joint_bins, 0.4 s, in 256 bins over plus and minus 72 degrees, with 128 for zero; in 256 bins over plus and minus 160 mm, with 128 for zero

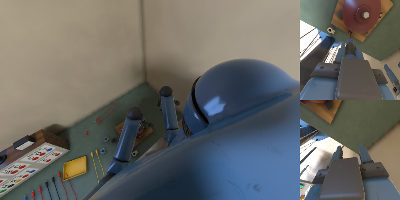R joints 31 -4 117 0 -113 -80, 352 -380 201, 0 0 -100, 75 -66 0, 52. L joints -55 16 95 0 -111 77, 338 -151 222, 0 0 -100, 37 -93 0, 30. Torso joints 817. Base. Camera 86 -45 951, 44 -35 -83, -62 -78 0

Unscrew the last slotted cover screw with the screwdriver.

128 128 128 128 128 128 140 128 127 129 128 128 36 55 128 128 128 128
